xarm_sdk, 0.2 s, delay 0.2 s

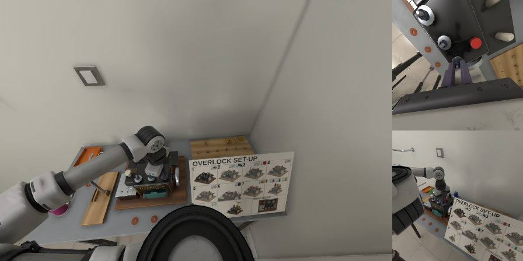R 515 132 178, 0 0 -100, 97 -23 0, 14. Base. Camera 250 -1 714, 69 -1 -72, -1 -100 0
arm.set_servo_cartesian([515.5, 132.2, 178.0, -180.0, 0.0, 76.7])
arm.set_gripper_position(106)
base.move(0.0, 0.0, 0.0)

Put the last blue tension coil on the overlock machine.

arm.set_servo_cartesian([515.5, 132.2, 175.1, -180.0, -0.1, 76.7])
arm.set_gripper_position(199)
